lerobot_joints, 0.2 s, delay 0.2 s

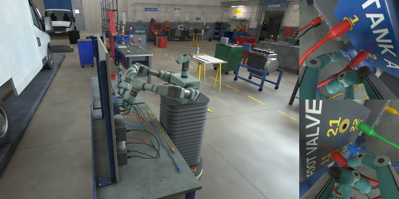R joints 109 13 -92 82 -121 85 51, 632 31 342, 50 23 -84, -87 12 -48, 16, tips 0 28 102, 9 -1 132, -10 -2 133. L joints 117 39 -109 95 -118 83 34, 629 218 313, 50 0 -87, 87 0 50, 36, tips 0 -29 102, 21 -12 146, -21 -12 146. Torso joints 308. Base. Camera 800 1439 973, -27 -87 -42, -96 29 1
{"right_j1.pos": 109.0, "right_j2.pos": 13.5, "right_j3.pos": -91.8, "right_j4.pos": 82.4, "right_j5.pos": -121.0, "right_j6.pos": 84.9, "right_j7.pos": 51.5, "right_grip.pos": 11, "right_thumb_x.pos": 0.0, "right_thumb_y.pos": 28.5, "right_thumb_z.pos": 102.3, "right_index_x.pos": 9.1, "right_index_y.pos": -1.5, "right_index_z.pos": 132.4, "right_middle_x.pos": -10.1, "right_middle_y.pos": -1.8, "right_middle_z.pos": 132.9, "left_j1.pos": 117.5, "left_j2.pos": 38.5, "left_j3.pos": -108.8, "left_j4.pos": 95.4, "left_j5.pos": -117.9, "left_j6.pos": 82.6, "left_j7.pos": 34.4, "left_grip.pos": 25, "left_thumb_x.pos": 0.0, "left_thumb_y.pos": -28.7, "left_thumb_z.pos": 102.4, "left_index_x.pos": 21.4, "left_index_y.pos": -11.6, "left_index_z.pos": 146.3, "left_middle_x.pos": -21.5, "left_middle_y.pos": -11.9, "left_middle_z.pos": 146.3, "t1.pos": 308.4, "forward.pos": 0.0, "left.pos": 0.0, "turn_left.pos": 0.0}

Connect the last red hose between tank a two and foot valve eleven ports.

{"right_j1.pos": 109.1, "right_j2.pos": 13.6, "right_j3.pos": -91.8, "right_j4.pos": 82.9, "right_j5.pos": -121.2, "right_j6.pos": 85.0, "right_j7.pos": 51.8, "right_grip.pos": 16, "right_thumb_x.pos": 0.0, "right_thumb_y.pos": 28.5, "right_thumb_z.pos": 102.3, "right_index_x.pos": 25.1, "right_index_y.pos": 7.5, "right_index_z.pos": 137.3, "right_middle_x.pos": -26.1, "right_middle_y.pos": 7.2, "right_middle_z.pos": 137.9, "left_j1.pos": 117.5, "left_j2.pos": 38.5, "left_j3.pos": -108.8, "left_j4.pos": 95.5, "left_j5.pos": -117.9, "left_j6.pos": 82.6, "left_j7.pos": 34.4, "left_grip.pos": 22, "left_thumb_x.pos": 0.0, "left_thumb_y.pos": -28.6, "left_thumb_z.pos": 102.4, "left_index_x.pos": 18.8, "left_index_y.pos": -10.3, "left_index_z.pos": 146.4, "left_middle_x.pos": -18.4, "left_middle_y.pos": -10.3, "left_middle_z.pos": 146.3, "t1.pos": 308.5, "forward.pos": 0.2, "left.pos": 0.0, "turn_left.pos": 0.0}
